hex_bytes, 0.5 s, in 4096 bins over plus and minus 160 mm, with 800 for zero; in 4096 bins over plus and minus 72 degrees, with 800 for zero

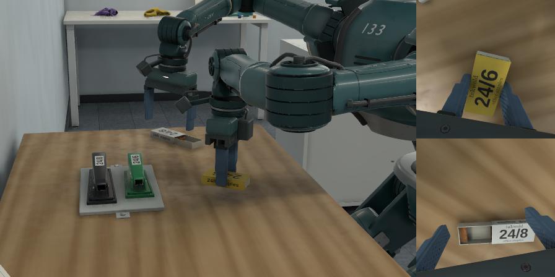R -86 375 1363, -7 100 4, -85 -8 51, 106. L 40 400 1066, -1 100 0, 36 0 93, 41. Base. Camera 445, 0 29 96, 100 -1 0

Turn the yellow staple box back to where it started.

5F87A487E7E97F89250937927B495A80980470FAA2800800800
